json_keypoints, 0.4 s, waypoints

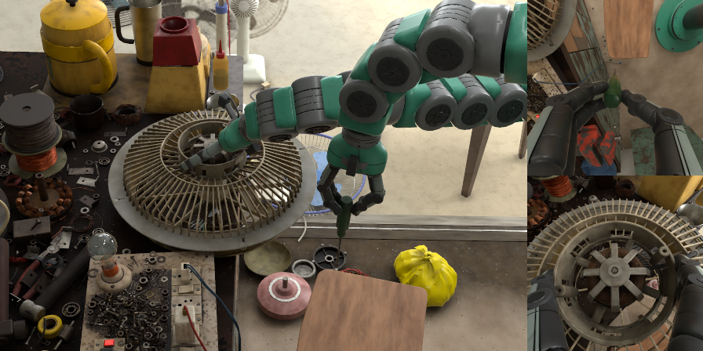R 929 90 135, 65 -25 -72, -36 -93 0, 126, tips 0 -80 142, 12 79 144, -12 78 143. L 600 289 272, 3 1 -100, -100 -3 -3, 11, tips 0 14 145, 12 -16 146, -12 -13 146. Camera 435 1195 1163, 24 -70 -67, -94 -35 3
{"right": {"points": [851.8, 119.8, 221.6, 955.5, 158.0, 134.9, 902.9, 21.7, 135.0], "thumb": [0.0, -79.7, 142.2], "index": [11.5, 78.5, 144.0], "middle": [-11.5, 77.9, 143.4]}, "left": {"points": [595.4, 288.6, 391.7, 583.8, 289.0, 271.3, 615.3, 289.8, 272.4], "thumb": [0.0, 14.0, 145.0], "index": [11.5, -15.7, 146.2], "middle": [-11.5, -13.5, 145.9]}}

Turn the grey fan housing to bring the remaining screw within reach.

{"right": {"points": [852.2, 119.5, 221.1, 955.4, 156.7, 134.3, 903.7, 22.5, 134.5], "thumb": [0.0, -50.4, 150.3], "index": [11.5, 52.7, 151.2], "middle": [-11.5, 56.5, 150.5]}, "left": {"points": [595.3, 288.8, 391.9, 589.4, 289.4, 271.7, 609.6, 289.9, 272.4], "thumb": [0.0, -4.3, 135.9], "index": [11.5, 0.9, 139.3], "middle": [-11.5, -0.3, 140.8]}}
